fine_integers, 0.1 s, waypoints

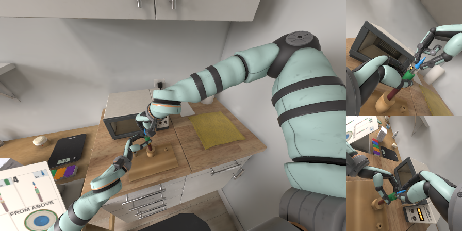R 432 -22 324, 3 -1 -100, 77 64 2, 0, tips 13 32 104, 14 48 105, 5 38 53. L 435 -23 272, 26 -96 -7, -97 -26 0, 12, tips 12 -26 106, 18 -49 103, 4 -51 102. Base. Camera 113 -26 674, 71 -24 -66, -30 -95 2
43193,-2229,32397,13200,28187,76,0,1305,3167,10404,1409,4774,10460,529,3809,5259,43522,-2315,27196,14574,-11217,13619,1194,1231,-2552,10572,1825,-4943,10283,392,-5070,10228,0,0,0

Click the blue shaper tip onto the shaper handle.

43233,-2228,31770,13221,28200,179,0,1393,4181,10049,1443,3885,10189,525,3757,5322,43574,-2215,27217,14583,-11245,13508,0,1289,-4586,9951,1760,-4037,9900,337,-4171,9831,66,-91,0
